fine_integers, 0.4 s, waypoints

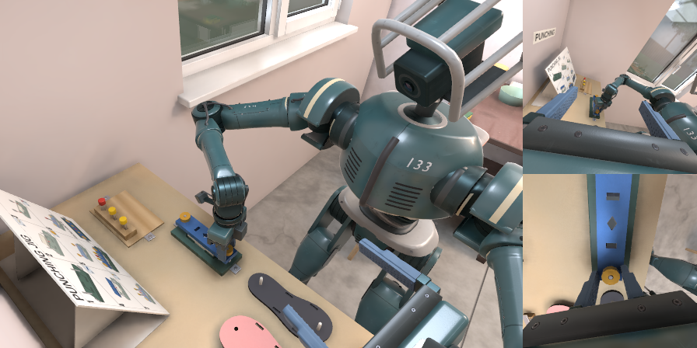R 381 -200 62, -1 0 -100, -92 -38 1, 39. L 497 123 444, -13 -98 -18, -96 8 27, 110. Base. Camera 722 197 782, -56 -51 -66, -73 68 9
38103,-20024,6174,26088,-17411,-97,3902,49707,12255,44354,13789,-11954,8395,11000,0,0,0

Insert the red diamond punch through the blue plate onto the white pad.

39057,-22248,9562,27076,-15432,505,3502,49712,12257,44352,13789,-11954,8395,11000,2,-10,-1
